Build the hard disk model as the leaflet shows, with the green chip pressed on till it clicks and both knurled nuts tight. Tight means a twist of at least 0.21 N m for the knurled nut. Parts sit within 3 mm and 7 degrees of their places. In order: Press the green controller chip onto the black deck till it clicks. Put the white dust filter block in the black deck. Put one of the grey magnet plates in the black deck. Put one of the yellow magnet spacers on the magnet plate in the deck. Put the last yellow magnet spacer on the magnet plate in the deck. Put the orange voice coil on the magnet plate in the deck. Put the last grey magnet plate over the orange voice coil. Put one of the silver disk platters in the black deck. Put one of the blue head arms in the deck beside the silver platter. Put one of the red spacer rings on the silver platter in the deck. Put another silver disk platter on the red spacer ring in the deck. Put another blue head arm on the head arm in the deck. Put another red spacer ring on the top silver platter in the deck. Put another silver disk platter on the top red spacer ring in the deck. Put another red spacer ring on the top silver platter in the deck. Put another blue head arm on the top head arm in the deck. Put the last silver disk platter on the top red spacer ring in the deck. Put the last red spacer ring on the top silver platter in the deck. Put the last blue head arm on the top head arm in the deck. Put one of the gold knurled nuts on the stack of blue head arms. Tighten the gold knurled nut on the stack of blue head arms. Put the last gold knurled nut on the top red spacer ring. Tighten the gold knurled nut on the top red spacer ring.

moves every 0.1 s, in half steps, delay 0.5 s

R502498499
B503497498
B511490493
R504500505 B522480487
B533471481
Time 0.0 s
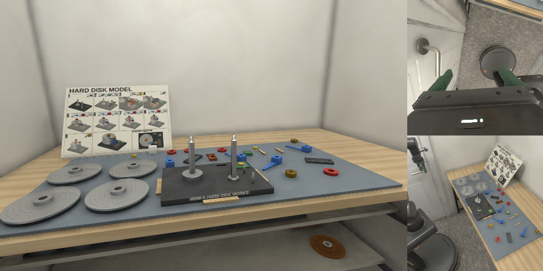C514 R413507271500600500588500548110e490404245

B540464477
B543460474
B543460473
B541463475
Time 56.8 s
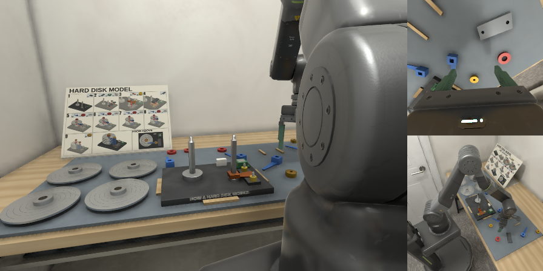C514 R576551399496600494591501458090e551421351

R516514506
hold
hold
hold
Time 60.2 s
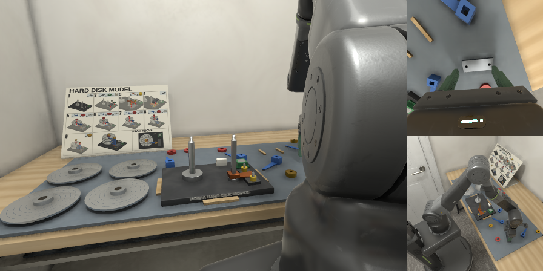C514 R585557403500600500594500465078e554423354

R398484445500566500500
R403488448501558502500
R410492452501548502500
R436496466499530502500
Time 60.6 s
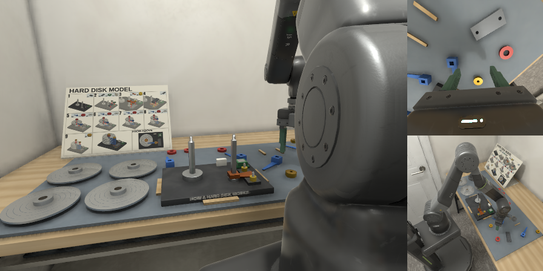C514 R563551392500600500569500427069e541414343

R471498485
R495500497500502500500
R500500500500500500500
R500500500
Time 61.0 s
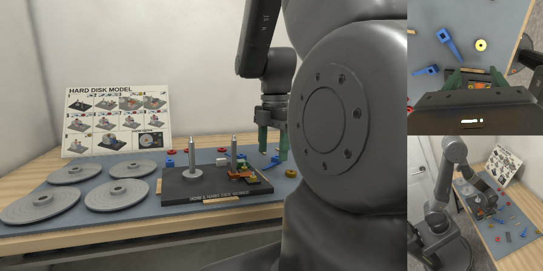C514 R542548380500600500530500405069e530409333

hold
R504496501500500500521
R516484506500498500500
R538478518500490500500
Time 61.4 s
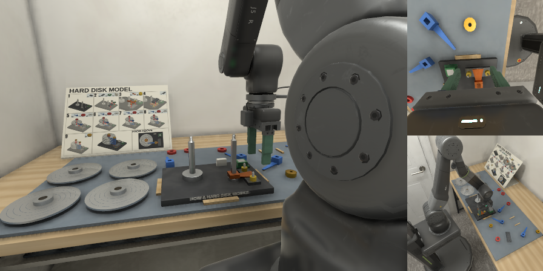C514 R536548377500600500521500402069e529409332

R567486533500470500500
R592500547500448500500
R604512552500434500500
R606518553502428499500
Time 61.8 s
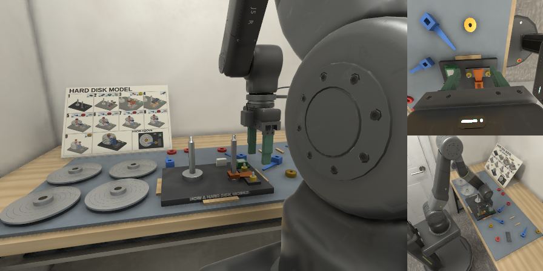C514 R537547378500600500521500402069e530408331

R604520554502424499500
R604524552499426498500
R599526549499430498500
R587528544502440499500
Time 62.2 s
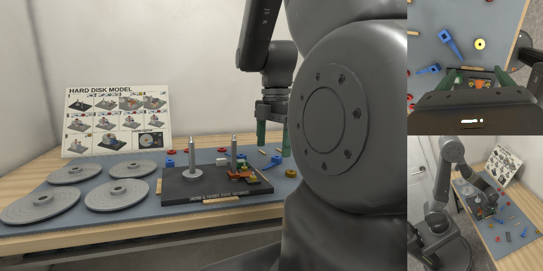C514 R553546386499600500547500412090e538411338

R572526536502462499500
R556526528501480498500
R536522517
R519518509
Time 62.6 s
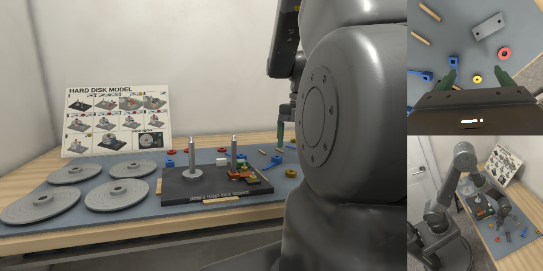C514 R575551398499600499586500449090e551420350

R507508502
hold
hold
hold
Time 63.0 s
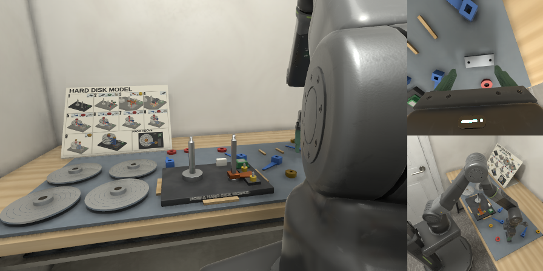C514 R590557406499600500596500473090e558427357

R499512498
R499522498500498500500
R499522498
R499516498
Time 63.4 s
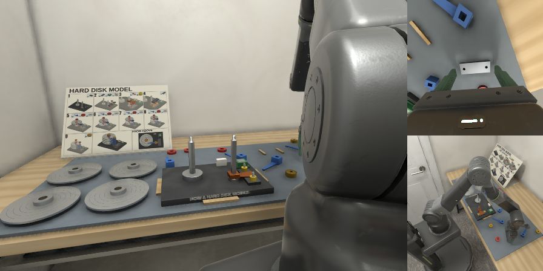C514 R591558407500600500596500473090e559428358

hold
hold
R499498498
hold
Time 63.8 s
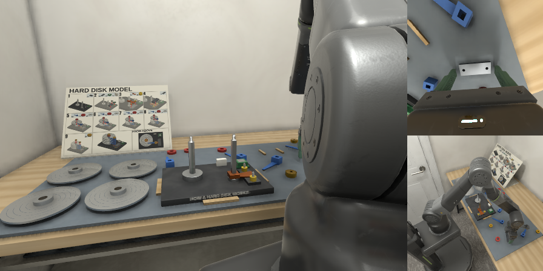C514 R591562407500600500597500474090e560430360

R499498498500500500479
hold
hold
hold
